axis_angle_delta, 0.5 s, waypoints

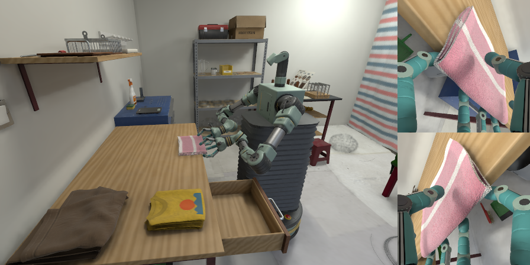R 519 -61 785, 93 12 -34, -34 -4 -94, 61, tips 0 -40 146, 33 20 146, -32 19 146. L 518 95 787, 93 -11 -34, 34 -4 94, 68, tips 0 42 146, 36 -21 146, -37 -21 146. Base. Camera 648 1193 1379, -8 -92 -39, -100 10 -1

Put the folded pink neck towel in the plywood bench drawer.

right position: 0.5 0.0 1.8; gripper: 2.6; thumb: 0.0 1.7 -0.3; index: -1.8 -1.1 -0.5; middle: 1.9 -1.1 -0.5
left position: 0.4 0.0 1.8; gripper: 4.8; thumb: 0.0 -1.0 -0.1; index: -1.1 0.7 -0.2; middle: 1.2 0.7 -0.2
base: 0.0 0.0 0.0
